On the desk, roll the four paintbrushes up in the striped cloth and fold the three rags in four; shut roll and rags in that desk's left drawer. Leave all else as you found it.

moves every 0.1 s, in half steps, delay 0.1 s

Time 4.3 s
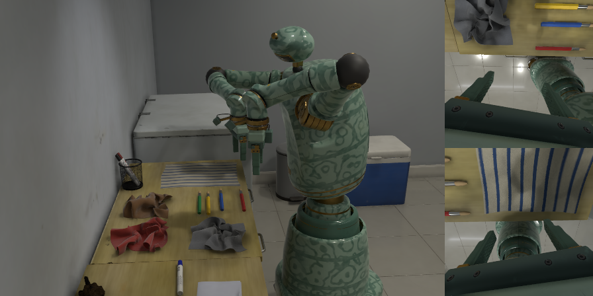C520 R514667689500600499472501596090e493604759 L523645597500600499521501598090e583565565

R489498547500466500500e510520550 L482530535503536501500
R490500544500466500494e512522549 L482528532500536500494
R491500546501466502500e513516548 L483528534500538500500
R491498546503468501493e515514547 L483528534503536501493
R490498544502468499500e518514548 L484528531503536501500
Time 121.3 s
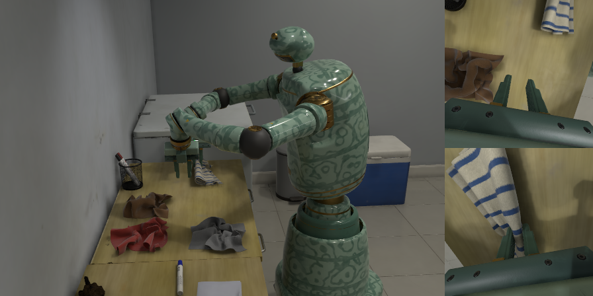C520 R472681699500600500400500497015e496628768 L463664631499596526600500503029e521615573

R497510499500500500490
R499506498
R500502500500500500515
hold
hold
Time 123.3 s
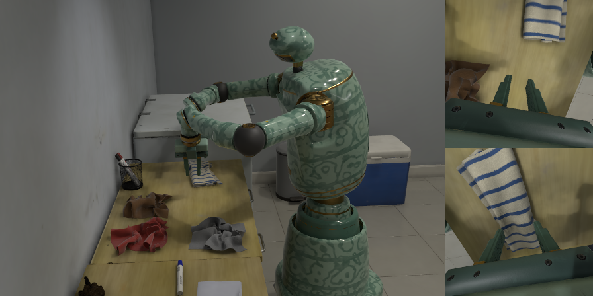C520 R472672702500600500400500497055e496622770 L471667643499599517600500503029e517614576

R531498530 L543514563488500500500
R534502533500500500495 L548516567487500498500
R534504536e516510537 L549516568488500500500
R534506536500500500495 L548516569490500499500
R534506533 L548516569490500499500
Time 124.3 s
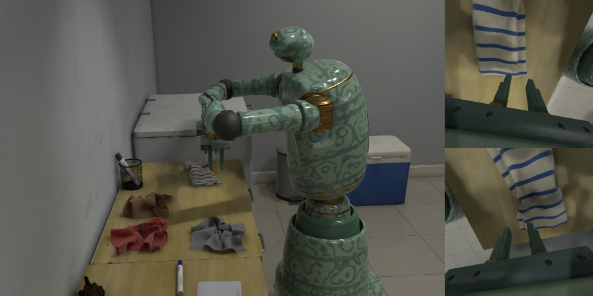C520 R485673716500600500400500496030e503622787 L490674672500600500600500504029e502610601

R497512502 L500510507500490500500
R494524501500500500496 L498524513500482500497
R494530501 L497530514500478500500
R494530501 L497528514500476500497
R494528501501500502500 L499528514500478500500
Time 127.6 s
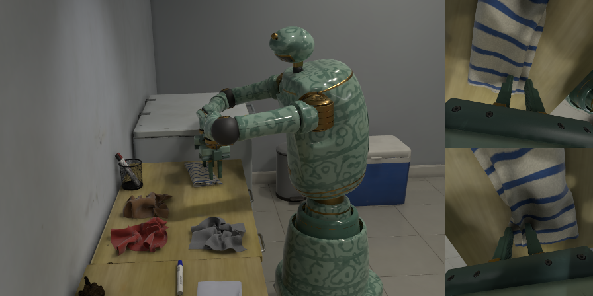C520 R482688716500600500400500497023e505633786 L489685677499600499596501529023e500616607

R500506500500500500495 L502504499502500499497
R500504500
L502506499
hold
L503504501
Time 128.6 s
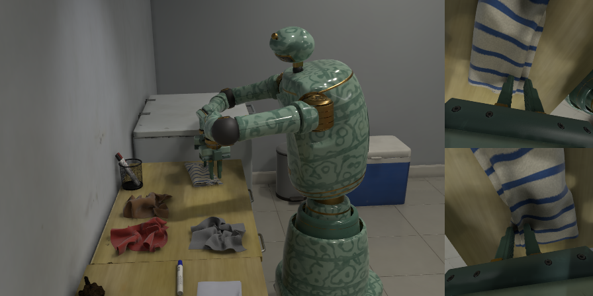C520 R482688716500600500400500497016e505633786 L489685677499600500595501530020e500616607

R500504500500500500495 L502506499501502497495
hold
R501506502500500500497 L502504499500500500497
hold
R501504502502500499497
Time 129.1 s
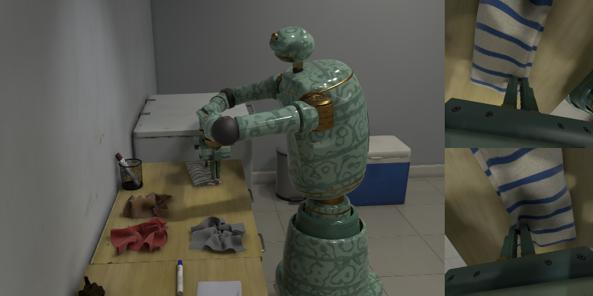C520 R482688716500600499400500497008e505633786 L489685677499600500596501529008e500616607

hold
R500506500500500500497 L502504499501500497497
hold
hold
R501504502501500502505 L500502500
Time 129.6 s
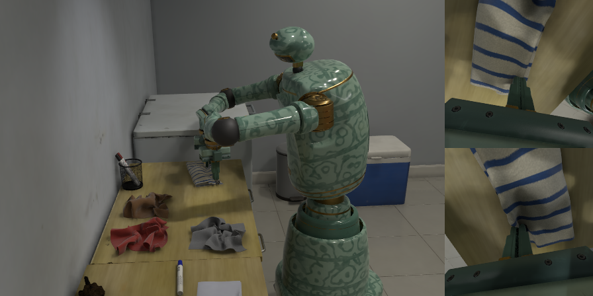C520 R482688716500600500400500497002e505633786 L489686677500600500596500530000e500617607

hold
L500504500
L500504500
hold
hold
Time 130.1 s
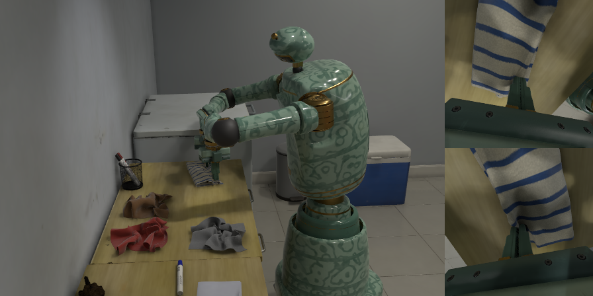C520 R482688716500600500400500497003e505632786 L489687677500600500596500530000e500617607

hold
L503494498500500500510
L506490494500500500518
L506488494498498501500
L507488493
L510494489500498500500
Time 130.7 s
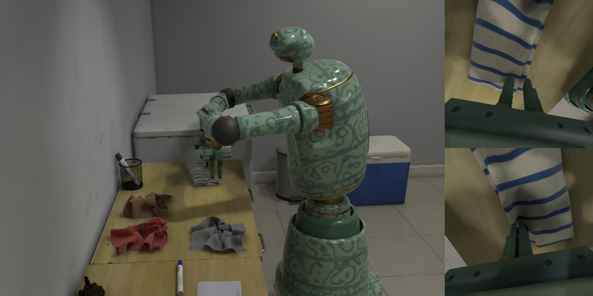C520 R482688716500600500400500497003e505632786 L490685676500600500595500530018e501616606

L510500486500496500500
L511504484500494500500
L509506485
L506508491500498500500
L503512498
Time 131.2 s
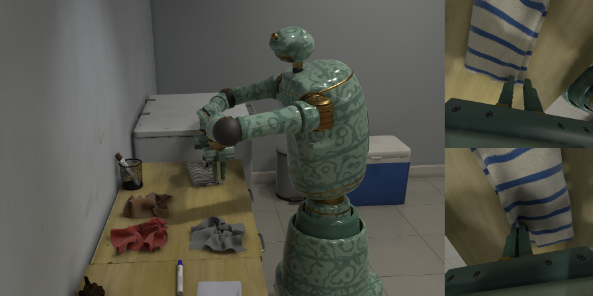C520 R482688716500600500400500497003e505633786 L493685672500600500594500533018e502615602

L500514500
L500514500
hold
hold
L500502500
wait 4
L502504499
hold
hold
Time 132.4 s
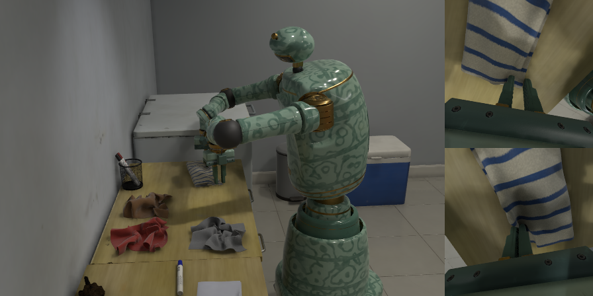C520 R482688716499600500400499497003e505633786 L493688672499600500594501534018e502617602

L500504500
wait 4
L502506499500500500496
hold
L502504499501500497495
hold
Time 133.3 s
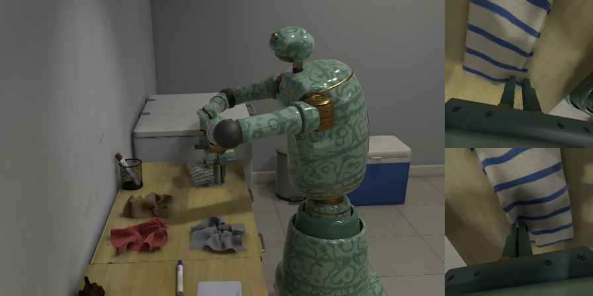C520 R482688716499600500400499497003e505633786 L493688672499600500594501534009e502618602

hold
hold
L503504501500500500497
hold
L503504501499500498497
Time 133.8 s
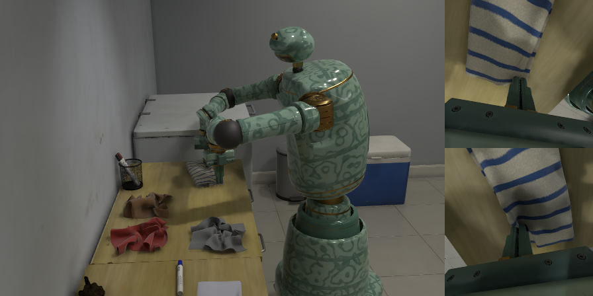C520 R482688716500600500400500497003e505633786 L493688672499600500594501534001e502618602

hold
hold
L502506499
hold
L502504499
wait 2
L503496501
R501502502502498499500 L508488502501498497500
R501500502 L517490504
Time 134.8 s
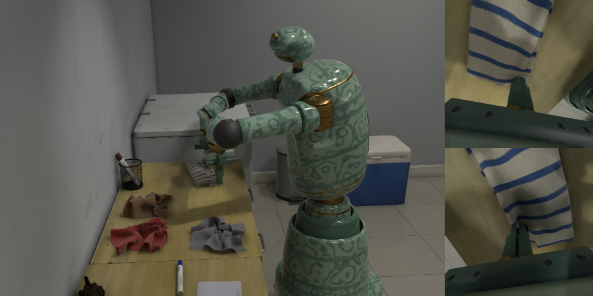C520 R482688716500600500400500497003e505633786 L493688672500600500594500534000e502617602

L520496506
R500498500 L515504505
R500496500 L507510503
R503496501 L503512501
R503496501 L502512499
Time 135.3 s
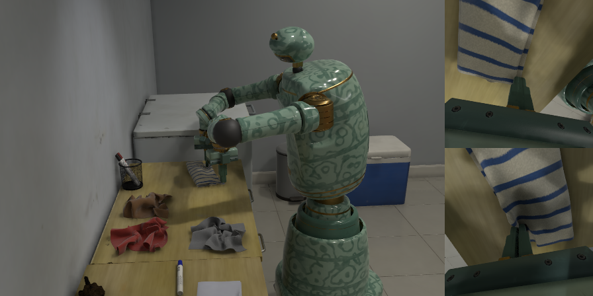C520 R482688716500600500400500496003e504632785 L496688673501600500594499535000e502617603

hold
hold
hold
R510498501 L506508499500504500500
R518498503 L513508499500508500500
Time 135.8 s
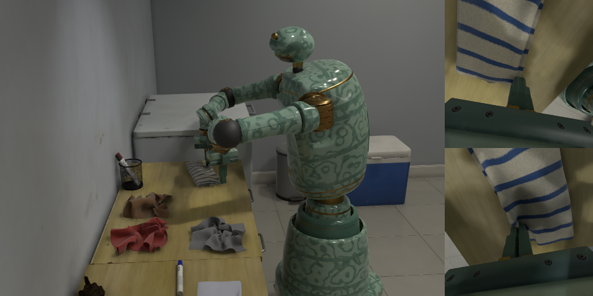C520 R483687716500600500400500496003e504632786 L496688673500600500594500534000e502617603

R521498504 L518508498501510497500
R523500502 L518508498501510497500
R523500502 L518508498499510498500
R524500504 L520508497499510498500
R522498505 L520508497501508497500
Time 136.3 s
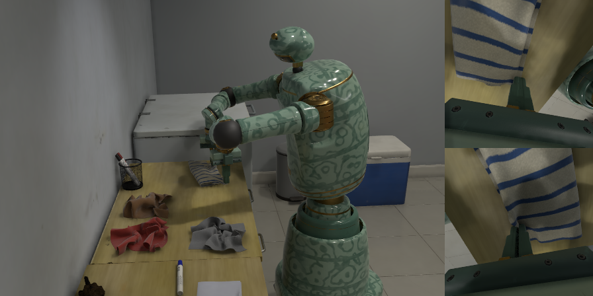C520 R489687717500600500400500496003e505631788 L499688673500600500597500526000e502618602

R523498502 L520508497501508497500
R523500502 L518508498501510497500
R521500504 L517506497499510498500
L511494498
L502482499501502497512
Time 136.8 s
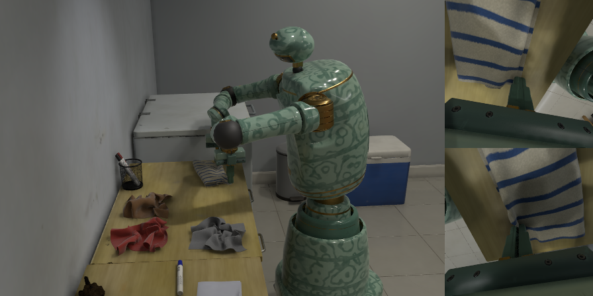C520 R494687718500600500400500496003e507631790 L503688673500600500598500518000e502618602

L492480502
L486486504500500500524
L487492506
L487494506
L492496502
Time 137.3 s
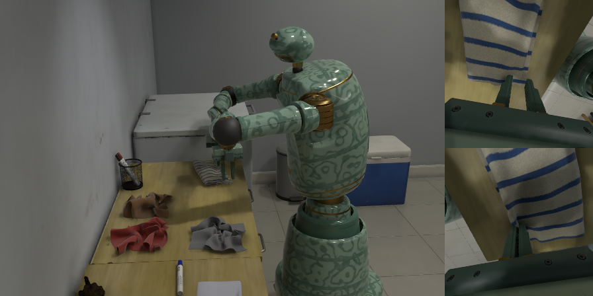C520 R494687718500600500400500496003e507631790 L501685674501600500598499517024e502615602

hold
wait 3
R504500500
hold
hold
hold
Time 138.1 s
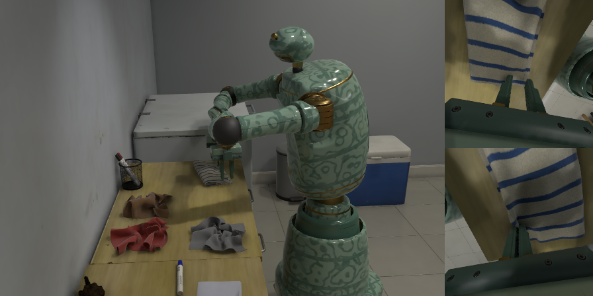C520 R495687718500600500400500496003e507631790 L500684674501600500598499517024e502615603

L501504502499498503500
L502508503500498504500
L504510502501498506500
L504510502500496507497
L504510502500496507500
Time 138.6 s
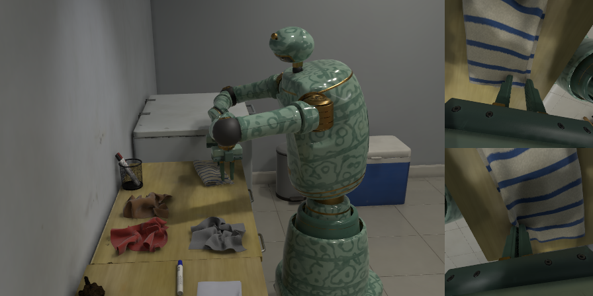C520 R495687718500600500400500496003e507631790 L500686674498600500598502519024e502616603

L504508502500498507500
hold
hold
L500500500
hold
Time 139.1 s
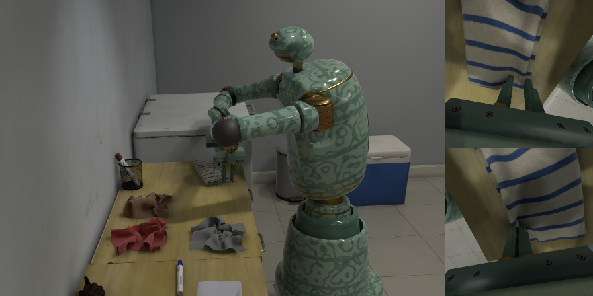C520 R495687718500600500400500496003e507631790 L500688675493600500598507521021e501617604

hold
hold
hold
L502500499
L502504499
L500506500
L500506500
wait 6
L500506500500500500495
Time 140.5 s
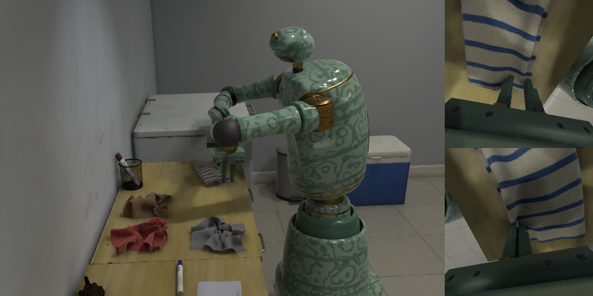C520 R495687718500600500400500496003e507631790 L501688675493600500598507521021e501617604

hold
L500504500
hold
L500506500500500500496
hold
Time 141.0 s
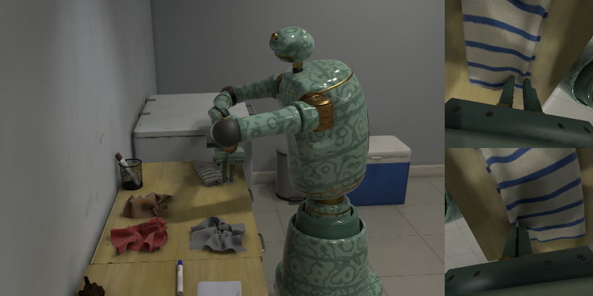C520 R495687718500600500400500496003e507631790 L500688675493600500598506521013e501617604

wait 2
L500504500500500500496
hold
L502506499
hold
L502506499500500500497
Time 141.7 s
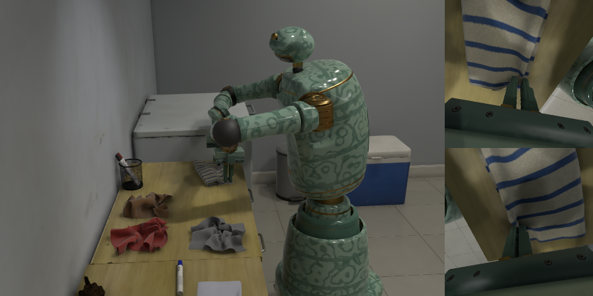C520 R495687718500600500400500496003e507631790 L500688675493600500598507521008e501617604

hold
L500506500500500500505
hold
L502504499500500500497
hold
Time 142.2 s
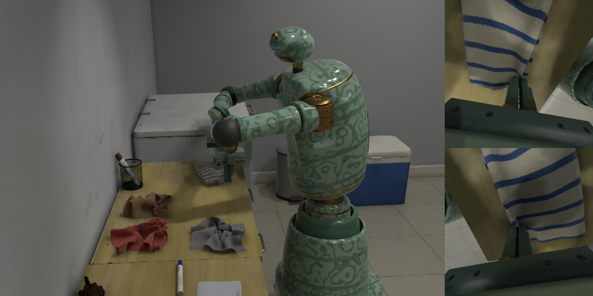C520 R495687718500600500400500496003e507631790 L501688675493600500598507521004e501617604

L500506500
hold
hold
hold
L501506497500500500505
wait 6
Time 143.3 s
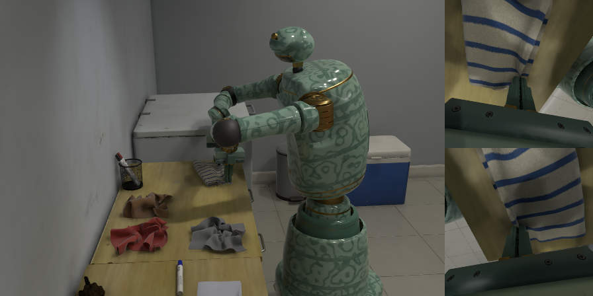C520 R495687718500600500400500496003e507631790 L501688675493600500598507521002e501617604

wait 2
R500486500 L497494499501500497500
R498476501 L496480498500502496500
R498470501 L494472499500504496500
R498470501 L496470500501506497500
R496470500 L493468500501504497500
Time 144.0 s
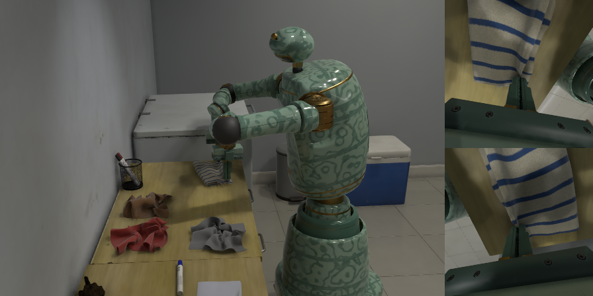C520 R494682719500600500400500496003e506628790 L499684675496600500598504518002e501615603

R491470501 L487468498499504498500
R484464501 L480466498499506498500
R479462501 L473462498500506496500
R475460501 L467460497500506496500
R471458502 L463460497501506497500
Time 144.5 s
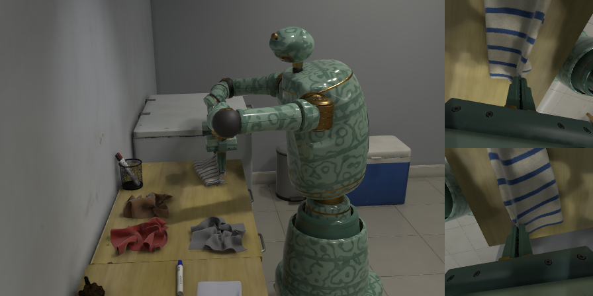C520 R490673719500600500400500496003e504622790 L494675674499600500599501514002e502609603

R469460503 L461460498501506497500
R468464501 L460464496499506498500
R463470501 L458470497500504500500
R462474503500500500500 L456476497500504500500
R462480503e494498490 L456480497500504500500
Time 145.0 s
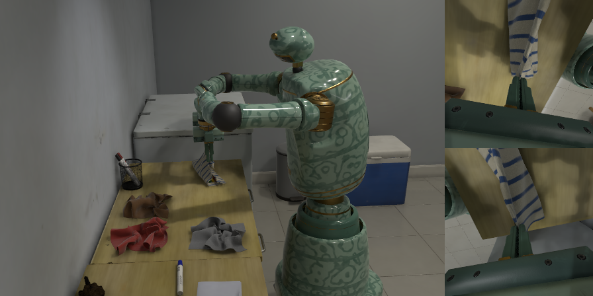C520 R481664719500600500400500496003e503615788 L483665673501600500600499509002e502604603

R459482502 L453482496
R457484503 L451482497501504502500
R457482503 L451482497
R457482503 L451484497498504501500
R462484503 L456486497
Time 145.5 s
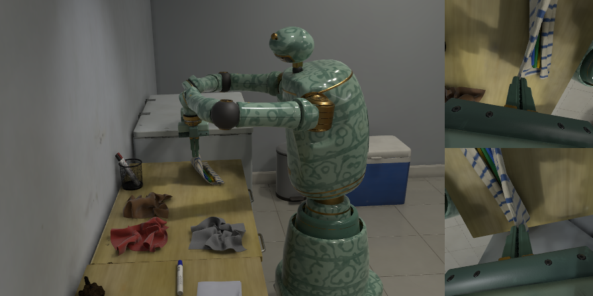C520 R469659719501600500400501496003e500613785 L470660672501600501600499505002e501603606

R478490502 L472490496
R494496501
hold
hold
L501500497500500500500
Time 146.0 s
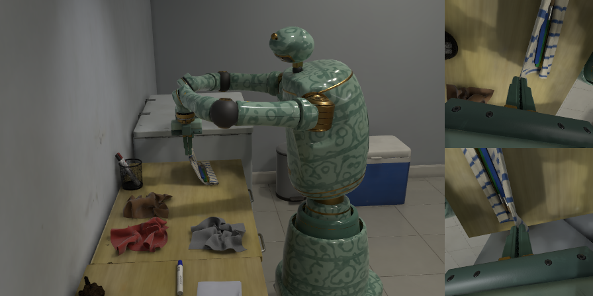C520 R465657719500600500400500496003e499612782 L465658672501600500600499504002e500602609

hold
hold
hold
hold
R478514502 L480514498
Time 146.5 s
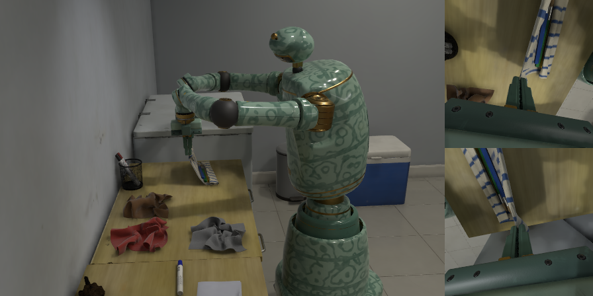C520 R465657719500600500400500496003e499612782 L465658672501600501600499504002e500602609

R453530501 L460526499
R443538500 L448534499
R447536498 L450532498499500503500
R458534500 L460532499
R467534499 L467534499
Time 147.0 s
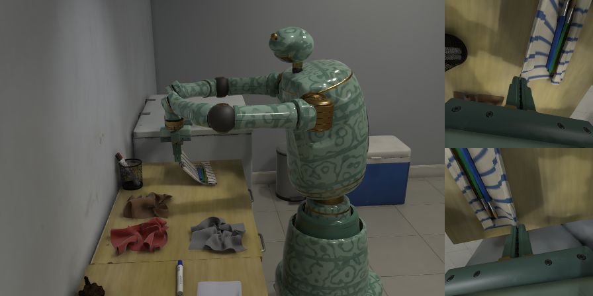C520 R453665718501600500400501496003e497617776 L454665672501600500600498504002e498608614

R469536500 L471534499
R471536502 L473534498
R472536501 L471534499
R472534501 L473534498
R478534499 L477534498
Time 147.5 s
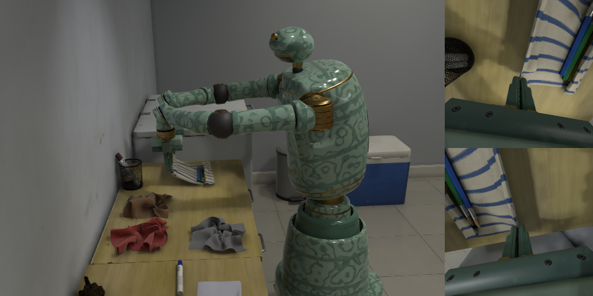C520 R444674718501600500400501496003e496623770 L445675672501600500600499504002e498615621

R486534499 L485534498
R488534500 L488534500
R488534503 L488534500
R489534502 L487532498
R488530500500500500515 L487530498501500502516
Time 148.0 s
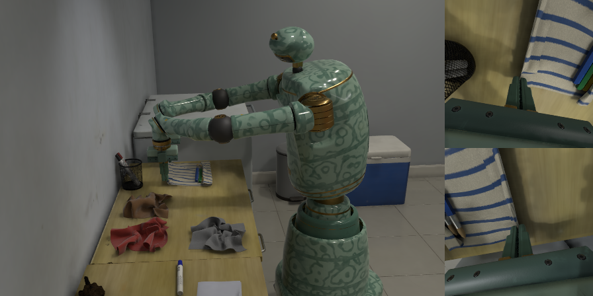C520 R440684718501600500400501496003e496628765 L441685671502600500600498504002e498621627

R494518501 L493518500
R499508498 L500508500
hold
R502494499 L503496501
R504478500 L504480502
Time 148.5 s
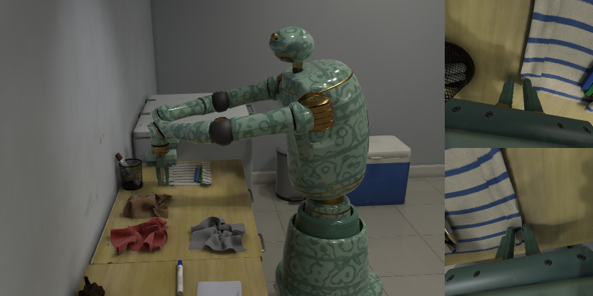C520 R439687718501600500400501496018e496631763 L440688671501600501600499504018e498623629

R508462498 L506460506
R510454494 L510452508
R515456493500500500497 L515456509500500500497
R536470494 L537472510
R562488494500500500497 L566488511499500498497
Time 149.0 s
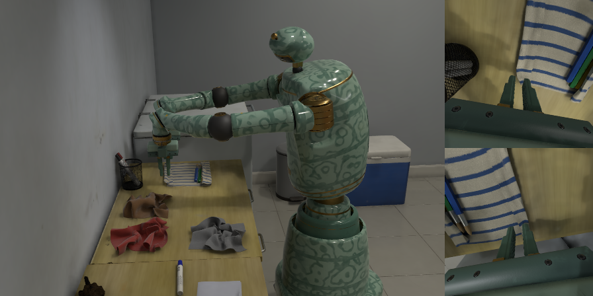C520 R441678717500600500400500496015e495626765 L443678673500600501600500504015e498619627

R577496495 L579494510
R580496496 L582496511e503484456
R578496494 L583496512
R578498494501500497496 L583496512499500498497
R578496494 L580498512499500498497
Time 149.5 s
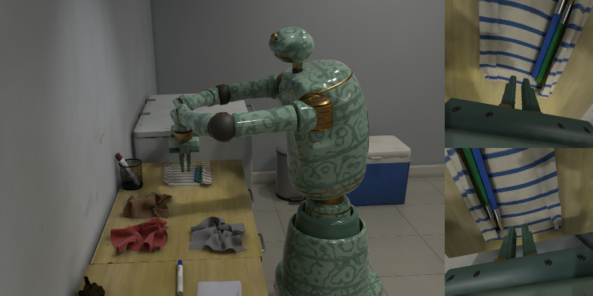C520 R461676716500600500400500496005e499626777 L463677677500600500600500504008e498615614

R577496495 L580498512
R577496495 L580496512
R571498494 L573496511
R546498495 L546498507
R518500498500500500504 L518500503501500497503
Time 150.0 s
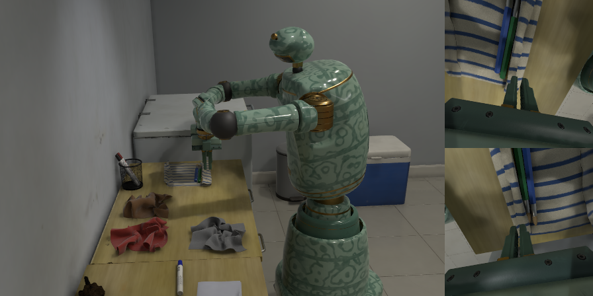C520 R481676715500600501400500496005e501624784 L483676680500600500600500504008e499612610

R502500499500500500504 L503500501501500497503
L500500500500500500503
L500498500500500500503
L500498500500500500503
L500498500500500500503
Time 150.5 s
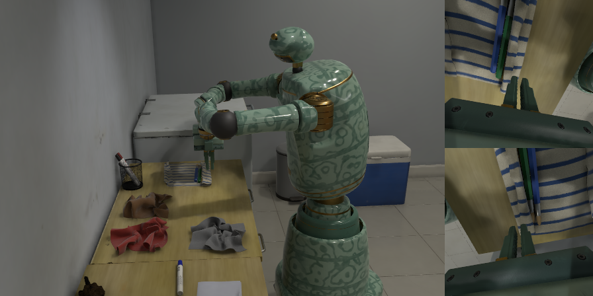C520 R482676714500600501400500496009e501624784 L484676680501600500600499504010e499612610

R502498499500500500503 L503500501500500500497
R503498501500500500503
R501500502500500500497e503508501
R500500500 L500498500
hold
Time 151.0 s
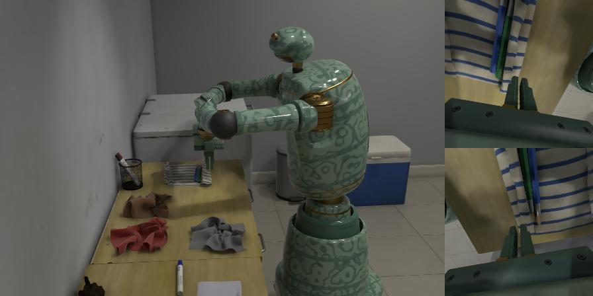C520 R482676715500600500400500496007e502624784 L484676680501600500600499504005e499612610

hold
L500498500500500500504
R506504499500500500497 L503504501500500500497
R516514495 L508514502500500500497
R521522492 L511522503
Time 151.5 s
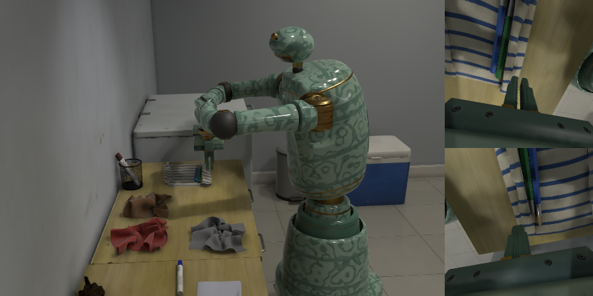C520 R483677714500600501400500496000e502625784 L484677680501600500600499504000e499612610

R519522493 L511522503500500500497
R516520495 L508520502
R510516496 L506518501
R503514498 L503516501
R500512500 L500512500
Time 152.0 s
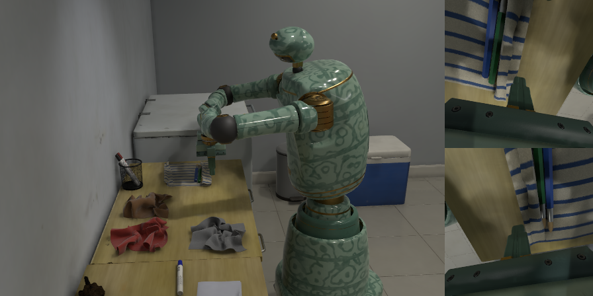C520 R486682713501600501400501496000e502628783 L486683681501600500600499504000e499616610

R498510501 L496508500
R496506500 L493504500
R490502499 L490502499
R486500499 L486500499
R483500499 L483500499
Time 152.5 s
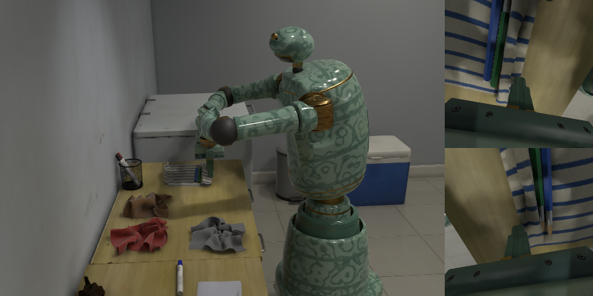C520 R484684713501600500400501496000e502630783 L484685681501600500600499504000e499618611

R481498500 L481500500
R481498500 L481500500
R481498500 L481498500
R483498499 L483498499
R483498499 L481498500
